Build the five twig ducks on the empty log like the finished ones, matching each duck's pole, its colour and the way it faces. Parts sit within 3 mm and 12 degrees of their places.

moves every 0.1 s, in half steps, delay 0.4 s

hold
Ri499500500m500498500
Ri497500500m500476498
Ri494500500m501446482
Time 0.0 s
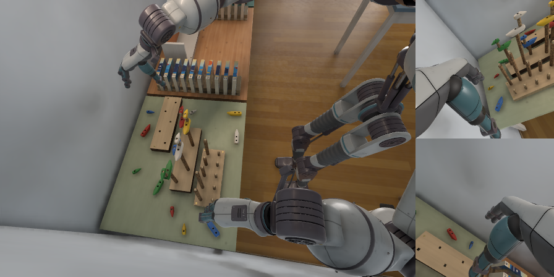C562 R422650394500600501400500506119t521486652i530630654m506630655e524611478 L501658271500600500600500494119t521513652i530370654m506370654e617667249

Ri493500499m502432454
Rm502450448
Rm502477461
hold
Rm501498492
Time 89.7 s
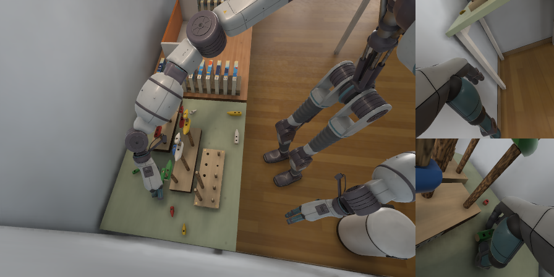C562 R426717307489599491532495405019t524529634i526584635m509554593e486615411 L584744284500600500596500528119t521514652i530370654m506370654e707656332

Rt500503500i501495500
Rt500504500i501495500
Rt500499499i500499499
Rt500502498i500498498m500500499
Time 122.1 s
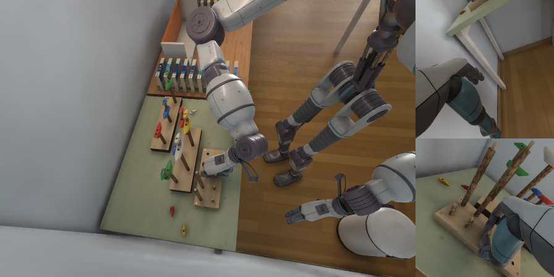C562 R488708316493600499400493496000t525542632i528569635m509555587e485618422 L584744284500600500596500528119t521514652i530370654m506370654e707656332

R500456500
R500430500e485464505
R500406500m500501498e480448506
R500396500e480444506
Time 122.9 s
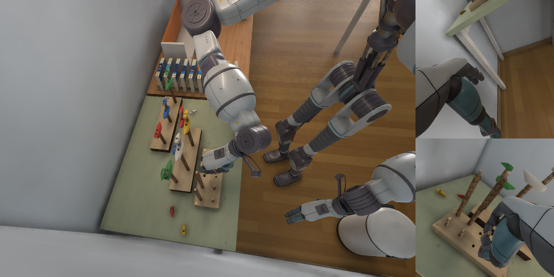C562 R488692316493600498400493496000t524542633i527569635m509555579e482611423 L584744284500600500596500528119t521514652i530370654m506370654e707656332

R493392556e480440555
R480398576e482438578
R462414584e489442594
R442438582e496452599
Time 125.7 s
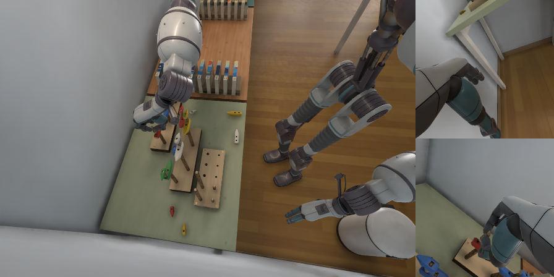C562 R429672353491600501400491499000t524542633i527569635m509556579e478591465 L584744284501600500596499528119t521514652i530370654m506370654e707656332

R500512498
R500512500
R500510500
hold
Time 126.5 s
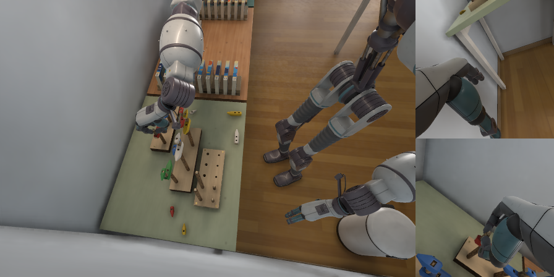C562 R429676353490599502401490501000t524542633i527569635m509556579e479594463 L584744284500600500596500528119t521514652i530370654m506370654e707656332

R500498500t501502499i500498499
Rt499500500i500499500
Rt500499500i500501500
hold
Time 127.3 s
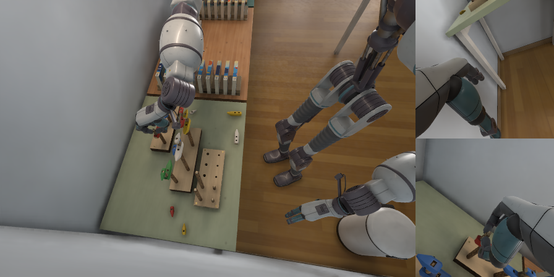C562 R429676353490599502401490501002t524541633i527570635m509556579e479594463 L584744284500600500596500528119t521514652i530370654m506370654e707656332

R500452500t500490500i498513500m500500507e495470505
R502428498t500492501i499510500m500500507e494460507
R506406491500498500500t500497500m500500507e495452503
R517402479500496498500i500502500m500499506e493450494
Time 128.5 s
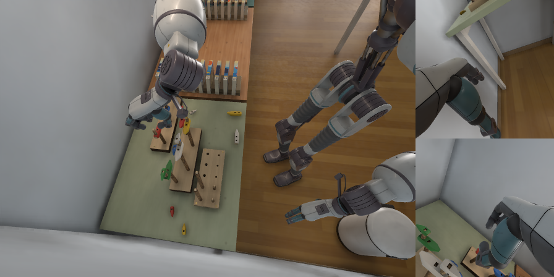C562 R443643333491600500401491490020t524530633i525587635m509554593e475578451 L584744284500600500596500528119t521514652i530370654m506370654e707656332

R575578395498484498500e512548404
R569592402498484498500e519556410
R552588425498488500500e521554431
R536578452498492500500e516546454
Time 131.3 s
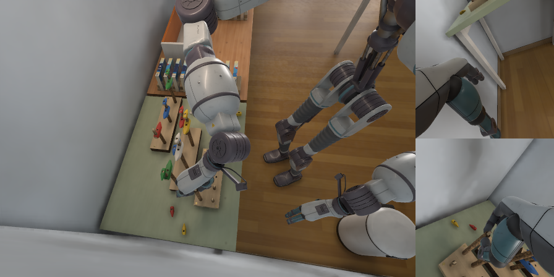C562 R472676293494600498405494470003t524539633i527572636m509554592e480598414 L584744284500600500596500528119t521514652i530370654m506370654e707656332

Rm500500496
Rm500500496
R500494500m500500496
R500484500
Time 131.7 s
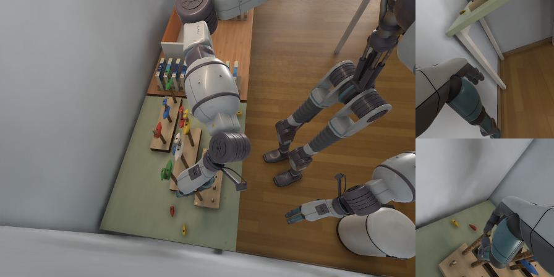C562 R472676293494600498405494470002t524540632i527571634m509554588e480598414 L584744284500600500596500528119t521514652i530370654m506370654e707656332

R500462500t501506498m500500496
R500440500e491466504
R500416500e489450506
R500402500m500501498e489444506
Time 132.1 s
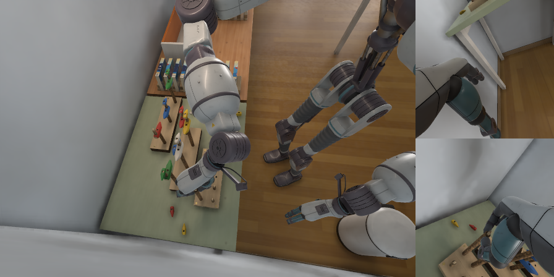C562 R472674293494600498405494470002t524540633i527570635m509554582e480597414 L584744284500600500596500528119t521514652i530370654m506370654e707656332

R500394500e491442506
R500394500e493444505
R498396502e492442507
R489396506e494442511
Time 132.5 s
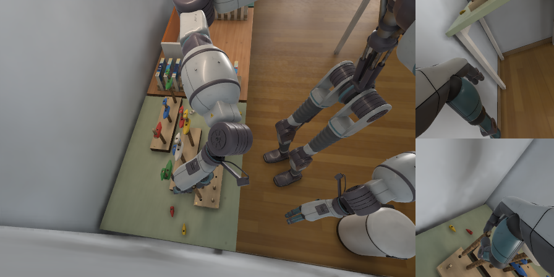C562 R472658293494600498405493470002t524540633i527570635m509555579e478588415 L584744284500600500596500528119t521514652i530370654m506370654e707656332

R463396519e492444527
R435396536e490444547
R406410558e490452569
R387426572e491462582
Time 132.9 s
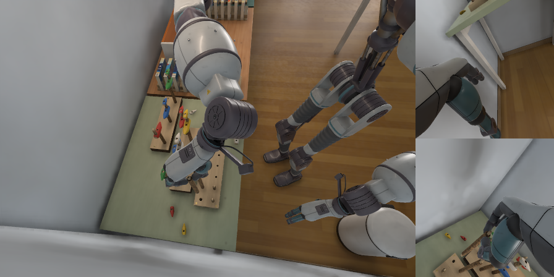C562 R471639293494600497405493470002t524540633i527570635m509555578e477579416 L584744284500600500596500527119t521514652i530370654m506370654e707656332

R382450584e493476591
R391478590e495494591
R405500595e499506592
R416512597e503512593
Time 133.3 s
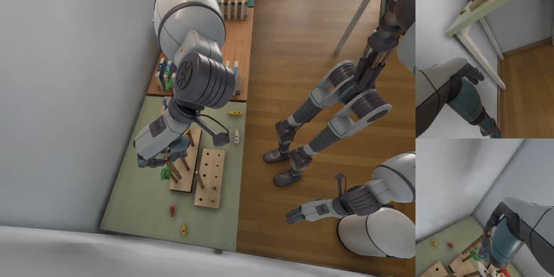C562 R457620302494600498405493470002t524540633i527570635m509555578e475568425 L584744284500600500596500528119t521514652i530370654m506370654e707656332

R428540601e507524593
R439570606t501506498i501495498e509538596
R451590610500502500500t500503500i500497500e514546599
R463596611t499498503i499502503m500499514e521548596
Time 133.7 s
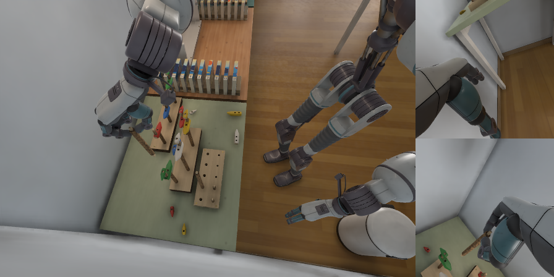C562 R433616323494600498405494470000t524541632i527569634m509555578e474566448 L583744284500600500596500528119t521514652i530370654m506370654e707656332

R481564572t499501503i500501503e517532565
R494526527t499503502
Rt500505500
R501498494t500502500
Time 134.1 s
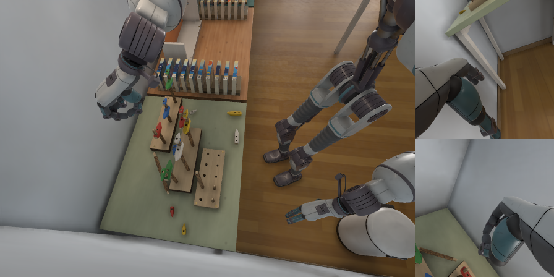C562 R423633346494600498405494470000t525546632i528565634m509555581e477575468 L584744284500600500596500528119t521514652i530370654m506370654e707656332

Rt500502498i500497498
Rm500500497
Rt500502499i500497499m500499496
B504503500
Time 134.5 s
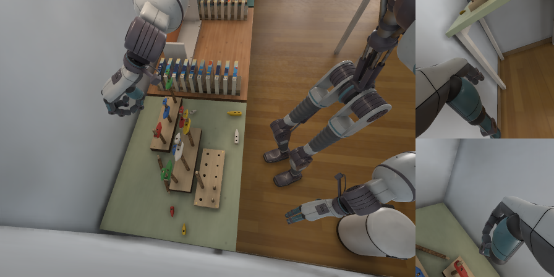C562 R422636349494600498405494470000t524548634i528566636m509554592e478577471 L584744284500600500596500528119t521514652i530370654m506370654e707656332

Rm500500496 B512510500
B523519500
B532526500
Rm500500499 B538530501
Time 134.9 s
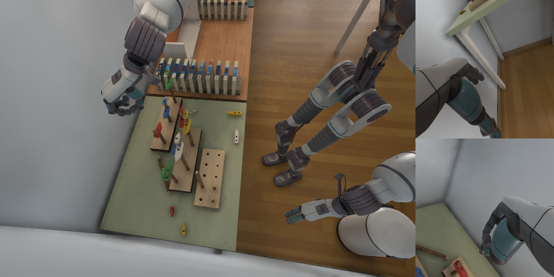C562 R422636350494600498405494470000t524548633i528565635m509554589e478577471 L584744284500600500596500527119t521514652i530370654m506370654e707656332

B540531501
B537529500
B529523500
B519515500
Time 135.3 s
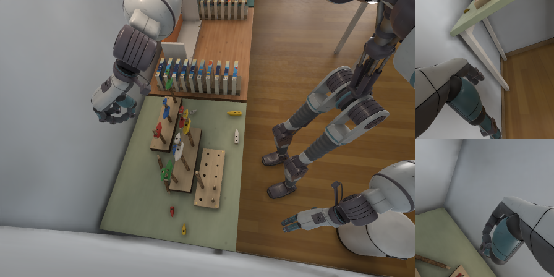C562 R415636339494600498405493470000t524548633i528565636m509554586e472577463 L576744273500600500596500528119t521514652i530370654m506370654e701656324

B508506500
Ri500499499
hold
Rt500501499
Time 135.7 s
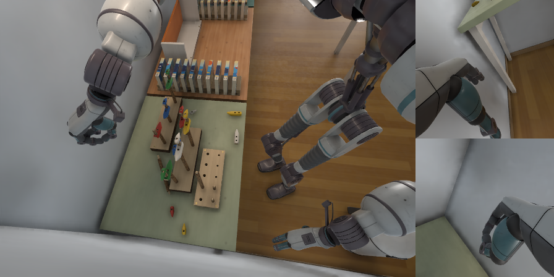C562 R403637323495600499405494470000t524548633i528565636m509554586e461577447 L565744258501600501596499528119t521514652i530370654m506370654e690656308

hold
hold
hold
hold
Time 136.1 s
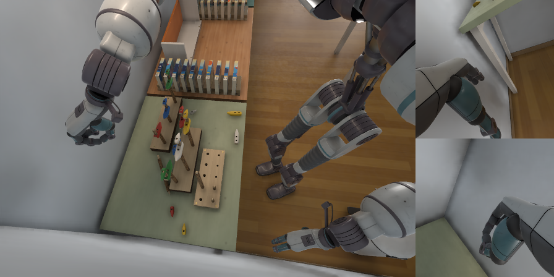C562 R403636324494600498405494470000t524548633i528565635m509554586e459577445 L565744258500600500596500528119t521514652i530370654m506370654e688656306

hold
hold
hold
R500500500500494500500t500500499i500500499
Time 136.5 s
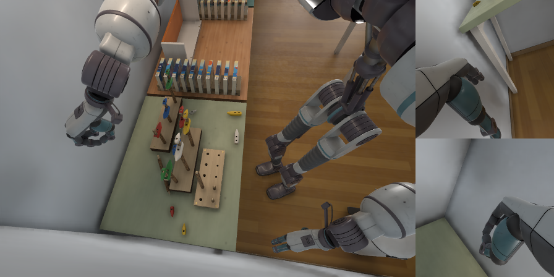C562 R403636323494600498405494470000t524548633i528565635m509554586e459577445 L565744257501600500596499528119t521514652i530370654m506370654e688656307

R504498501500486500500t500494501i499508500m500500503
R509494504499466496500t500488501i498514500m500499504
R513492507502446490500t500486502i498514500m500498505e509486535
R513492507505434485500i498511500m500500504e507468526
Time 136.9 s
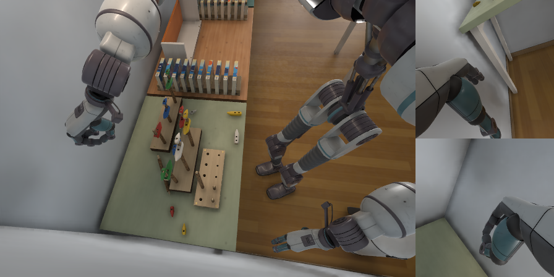C562 R403636323494600498405494469000t524548633i528565635m509554586e460577445 L565744258500600500596499528119t521514652i530370654m506370654e688656306

R513494505508430481500t500496499i499506500m499501503e502472509
R514494501512428480500
R515498499519428479500
R517500497523426480500
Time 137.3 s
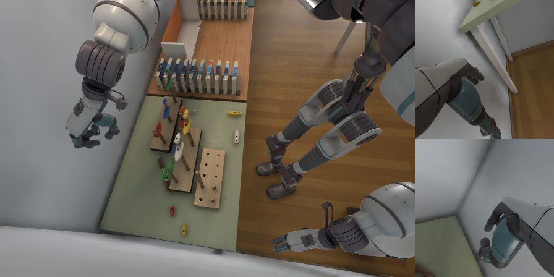C562 R405635324499600499417498445009t524536634i526579635m509553590e461576450 L565744258500600500596500528119t521514652i530370654m506370654e688656306

R521504498526420483500
R527512499527412487500e483500417
R529534500524408493500e486508421
R530558504517408495500e490524432
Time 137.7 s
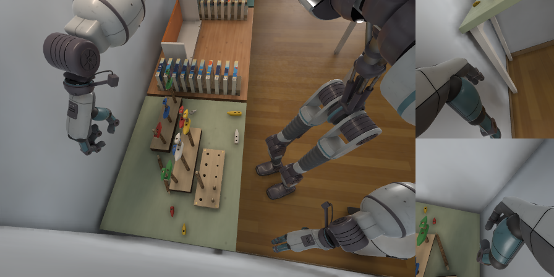C562 R409634325510599513455516412014t524534633i526583635m508554592e460572448 L565744258500600500596499528119t521514652i530370654m506370654e688656306

R529590508509410494500e496550450
R527602510500410492500e500562461
R526612512491412486500e505572466
R524612513486414479500e508576463
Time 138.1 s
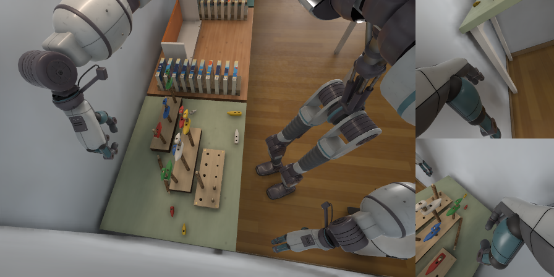C562 R414641327499594534522534409014t524534633i526583635m508554592e456575430 L565744258501600500596499528119t521514652i530370654m506370654e688656307

R522610513485416472500e509574445
R522614511488416467500e510564422
R521612508493414466500e513554397
R519612506498416471500e519552379
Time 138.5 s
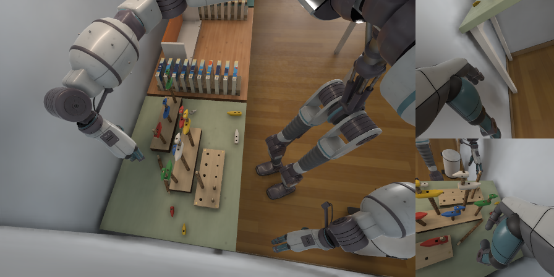C562 R419662329488596525575525438014t524534633i526583635m508554592e457589423 L565744258500600500596500528119t521514652i530370654m506370654e688656306

R520614504504422478500e527552381
R520608504507430487500e530548394
R514598503507450495500e529544420
R508580502506472501500e526536444
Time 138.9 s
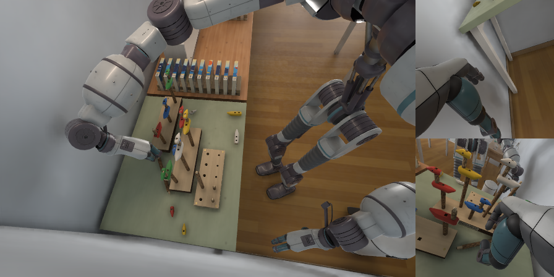C562 R424683331499599514599503485014t524534633i526583635m508554592e459599411 L565744258501600500596499528119t521514652i530370654m506370654e688656307

R502554500504488503500
R500528500
R498508500
hold
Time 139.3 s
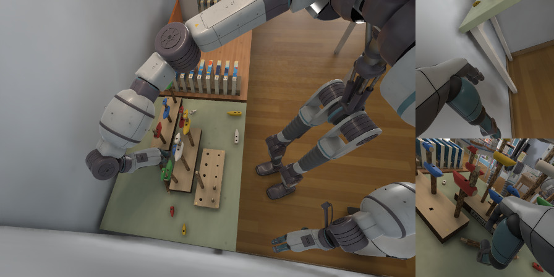C562 R427706331501599517596494528014t524534633i526583635m508554593e466611387 L565744258501600500596499528119t521514652i530370654m506370654e688656306

hold
hold
R500502502
R500506500
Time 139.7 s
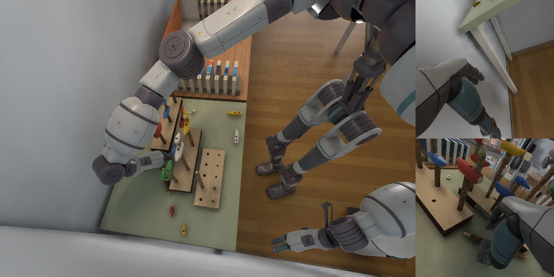C562 R427710331500598517595494530014t524534633i526583635m508554593e467613385 L565744258500600500596500528119t521514652i530370654m506370654e688656306

R500510500
R500512500
R500512500
R500512500
R500512500
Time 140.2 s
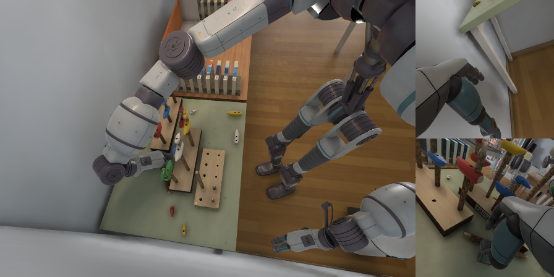C562 R427711331500598518595495530014t524534633i526583635m508554593e467614384 L565744258500600500596500528119t521514652i530370654m506370654e688656306

R500512500
R500512498
R500512500
R500512500
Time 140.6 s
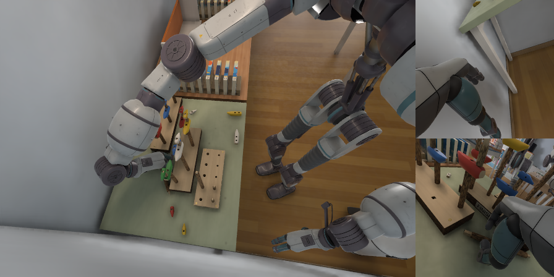C562 R427713332500598518595494530014t524534633i526583635m508554593e468615383 L565744258500600500596500528119t521514652i530370654m506370654e688656306

R500512500
R500512500
R500512500
R500508500
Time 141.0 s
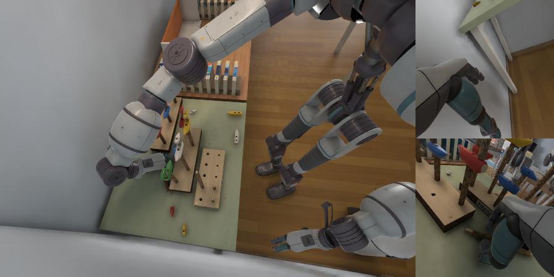C562 R427715331500598518595494530014t524534633i526583635m508554593e469616382 L565744258500600500596500528119t521514652i530370654m506370654e688656306

R502500500
Rt500499501
Rt500499501
hold
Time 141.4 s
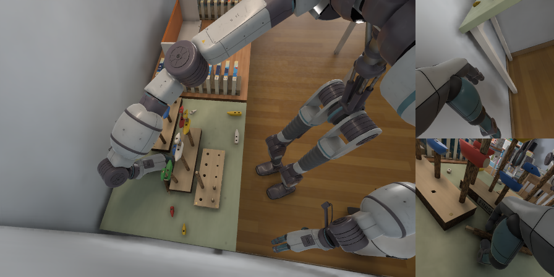C562 R427717331500598518595495530013t524535632i526583635m508554593e470618380 L565744258500600500596500528119t521514652i530370654m506370654e688656306

Rt501499501
hold
Rt500502501i500497500
Rt500504500i501495500
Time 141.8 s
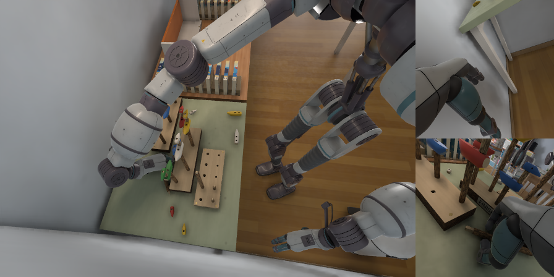C562 R427717331500598518595495530014t524534633i526583635m508554593e470618381 L565744258500600500596500528119t521514652i530370654m506370654e688656306

Rt500504500
Rt500503500i501495500
R500500500t500502500i500495500
Ri500495500
Rt499502500i500495500
Rt500503500i501495500
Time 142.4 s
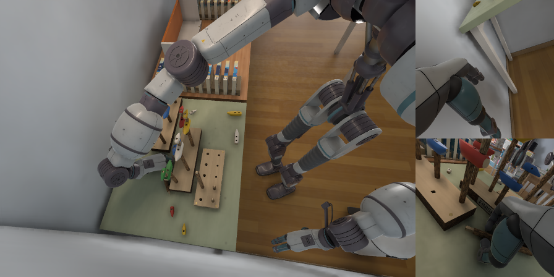C562 R427717331500598518595495530008t524537633i526579635m508554592e470618381 L565744258500600500596500528119t521514652i530370654m506370654e688656306

Rt500504500i501495500
Rt500499500i500499500
R500502500t500502498i500498498m500500499
Rt501505497i501495496m501500496
